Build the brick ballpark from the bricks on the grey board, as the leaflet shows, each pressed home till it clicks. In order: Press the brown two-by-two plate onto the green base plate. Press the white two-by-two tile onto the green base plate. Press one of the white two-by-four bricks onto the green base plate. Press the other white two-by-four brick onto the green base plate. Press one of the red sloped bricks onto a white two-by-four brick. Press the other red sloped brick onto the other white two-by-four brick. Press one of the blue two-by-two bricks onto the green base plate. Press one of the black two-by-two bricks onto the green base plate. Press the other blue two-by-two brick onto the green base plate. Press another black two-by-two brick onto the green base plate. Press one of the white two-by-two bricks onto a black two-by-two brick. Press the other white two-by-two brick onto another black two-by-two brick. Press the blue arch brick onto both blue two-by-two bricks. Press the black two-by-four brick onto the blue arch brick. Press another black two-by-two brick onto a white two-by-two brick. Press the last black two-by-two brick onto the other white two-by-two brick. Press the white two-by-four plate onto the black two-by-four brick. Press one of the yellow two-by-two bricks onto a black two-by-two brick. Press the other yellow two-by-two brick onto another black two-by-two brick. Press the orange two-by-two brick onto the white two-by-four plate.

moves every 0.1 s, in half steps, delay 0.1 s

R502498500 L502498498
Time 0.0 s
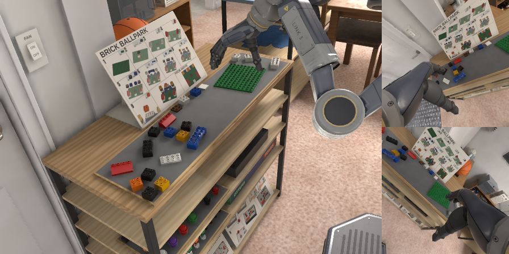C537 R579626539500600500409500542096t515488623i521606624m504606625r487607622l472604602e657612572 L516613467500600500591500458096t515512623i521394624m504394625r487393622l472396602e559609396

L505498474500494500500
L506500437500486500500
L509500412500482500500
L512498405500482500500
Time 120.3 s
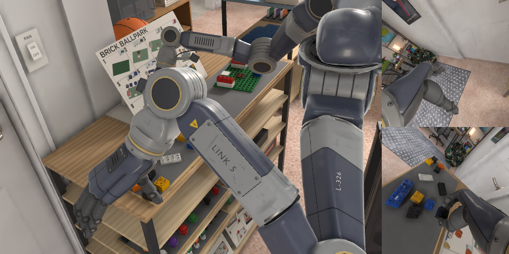C537 R459666500499600500443500418026t515525624i524566625m506567625r490540558l479540553e543632513 L455613349500600500595500530096t515512623i521394624m504394625r487393622l472396602e525604307

R582486572500538500500
R584490572500536500500r499502499l500501499
R582492572500536498500
R582494572500536498500
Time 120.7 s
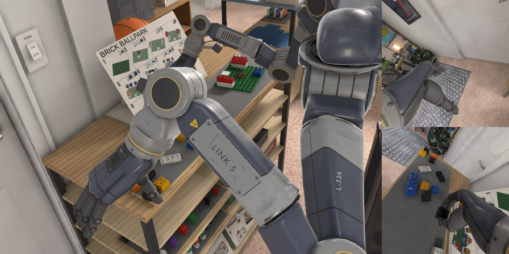C537 R477663516499600500422499437026t515525624i524566625m506567625r490542556l478541551e560641511 L455613349500600500595500530096t515512623i521394624m504394625r487393622l472396602e525604307

R584494573500538498500e551518480
R584494573500538498500e547514479
R582496572500536500500e538512479
R582498572500536500500
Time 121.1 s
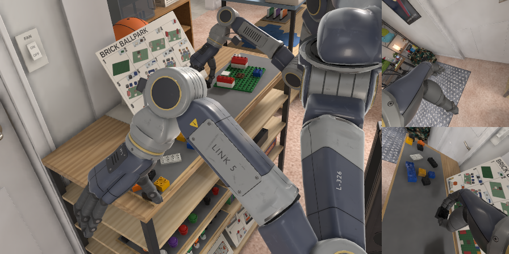C537 R495662532500600500408499462026t515525624i524566625m506567625r490542556l478542551e571645505 L455613349500600500595500530096t515512623i521394624m504394625r487393622l472396602e525604307

R582498572500536498500
R582498572500538498500
R582500572502538500500
R584500573502536500500
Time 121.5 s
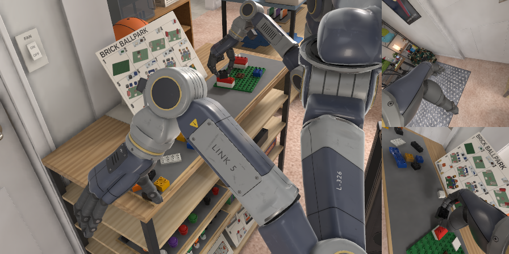C537 R513662548499600499401499490026t515525624i524566625m506567625r490542556l478542551e577647501 L455613349500600500595500530096t515512623i521394624m504394625r487393622l472396602e525604307

R584502573500536498500
R582502572500538498500
R582504572500538500500
R582506572502538500500
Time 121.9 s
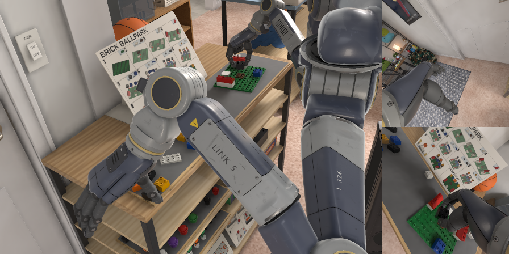C537 R530662564500600500402500518026t515525624i524566625m506567625r490542556l478542551e580647500 L455613349499600500595500530096t515512623i521394624m504394625r487393622l472396602e525604307

R581506570502536500500
R578508567500532500500
R566512557500524498500e518492518
R551518544502512498500
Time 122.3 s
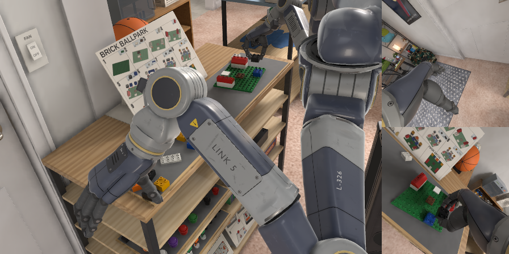C537 R547664579499600499409500542026t515525624i524566625m506566625r490542556l478542551e583646503 L455613349499600500595500530096t515512623i521394624m504394625r487393622l472396602e525604307

R535528527
R515544511
R502548502
R500538498
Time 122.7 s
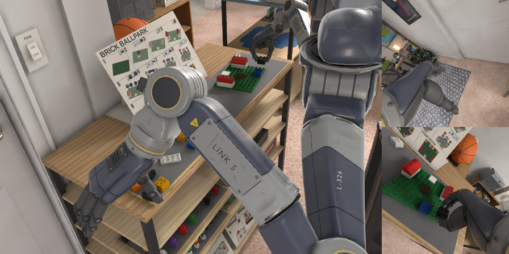C537 R553672584500600500411500545026t515525624i524566625m506566625r490542556l478542551e585645505 L455613349499600500595500530096t515512623i521394624m504394625r487393622l472396602e525604307

R502522498
hold
hold
hold
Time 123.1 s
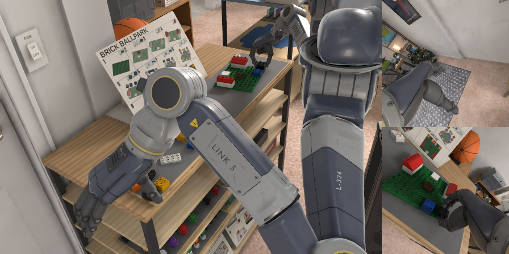C537 R553676584500600500411500545026t515525624i524566625m506566625r490542556l478542551e584646503 L455613349499600500595500530096t515512623i521394624m504394625r487393622l472396602e525604307

hold
hold
R500500498
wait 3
R502502502
R500504502
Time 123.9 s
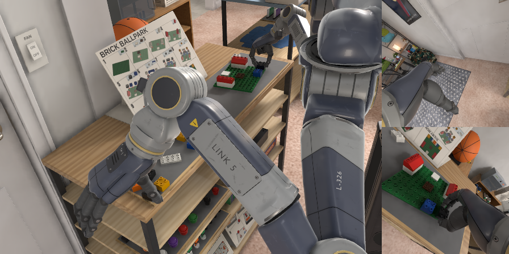C537 R553676584500600500411500545026t515525624i524566625m506566625r490542556l478542551e584646502 L455613349499600500595500530096t515512623i521394624m504394625r487393622l472396602e525604307

R500506502
R502506500
R502506500
R502506500
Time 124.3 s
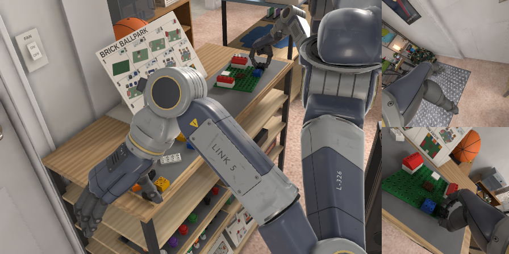C537 R553678584500600500411500545026t515525624i524566625m506566625r490542556l478542551e584646502 L455613349499600500595500530096t515512623i521394624m504394625r487393622l472396602e525604307

hold
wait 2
R502500500
R502496500
R502496502
